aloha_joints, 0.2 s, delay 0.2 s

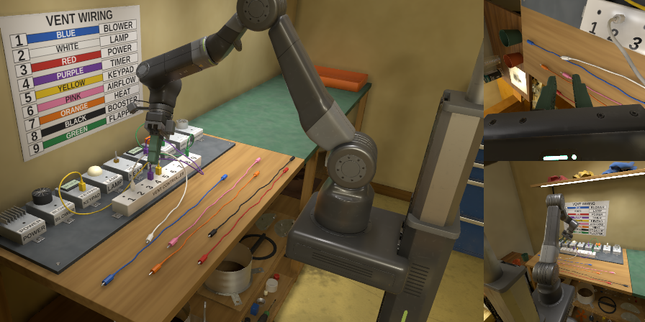R joints -6 45 71 37 76 -26, 575 136 182, -19 56 -80, 26 -76 -59, 23. Torso joints 503. Base. Camera -54 988 695, 35 -83 -43, -90 -42 7
[-0.112, 0.789, 1.237, 0.641, 1.330, -0.447, 0.21, 0.503, 0.000, 0.000, 0.000]

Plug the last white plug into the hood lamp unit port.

[-0.127, 0.830, 1.258, 0.694, 1.334, -0.178, 0.21, 0.503, 0.000, 0.000, 0.000]
